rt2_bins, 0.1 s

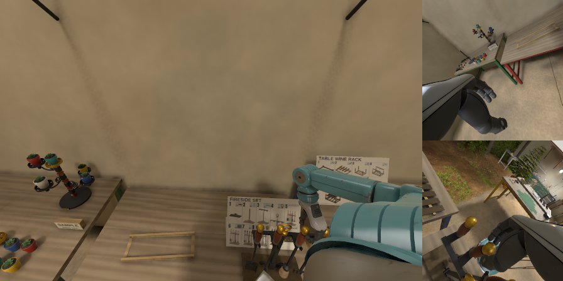R 126 -567 1079, 14 -6 -99, -88 45 -15, 35, tips 15 22 124, 22 72 125, 4 72 125. L 95 420 983, 0 0 -100, -100 0 0, 49, tips 15 -15 124, 21 -79 126, 4 -79 125. Base. Head -41 33. Camera 79 -58 1706, 64 -55 -54, -65 -76 0

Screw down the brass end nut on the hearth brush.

0 128 128 128 126 127 135 161 128 128 128 128 128 128 128 128 128 128 128 128 128 128 128 124 128 128 128 128 128 128 128 128 128 128 128 128 128 128
